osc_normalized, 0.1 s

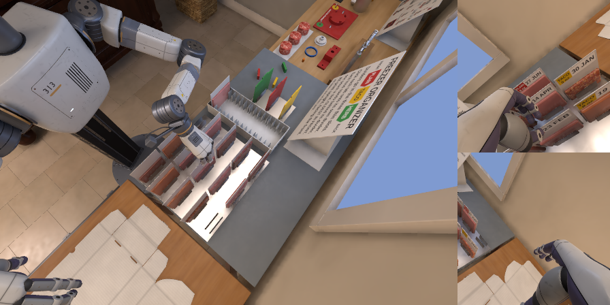R 450 -401 465, 0 0 -100, 100 0 0, 96, tips 15 -12 123, 21 106 124, 4 106 125, -13 107 122, -28 104 102. L 547 -15 188, 0 0 -100, -95 30 0, 15, tips 15 -32 124, 24 -62 125, 6 -62 126, -10 -41 66, -21 -39 59. Base. Camera 730 -209 906, -12 33 -94, 93 37 1

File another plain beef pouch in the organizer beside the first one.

[0.000, 0.000, 0.000, 0.000, 0.000, 0.000, -1.00, 0.000, 0.000, 0.000, 0.000, 0.000, 0.000, 0.000, 0.000, 0.000, 0.000, 0.000, 0.000, 0.000, 0.000, 0.000, 0.000, 0.000, 0.000, 0.000, 0.000, 0.000, 0.68, 0.000, 0.000, 0.000, 0.000, 0.000, 0.000, 0.000, 0.000, 0.000, 0.000, 0.000, 0.000, 0.000, 0.000, 0.000, 0.000, 0.000, 0.000]
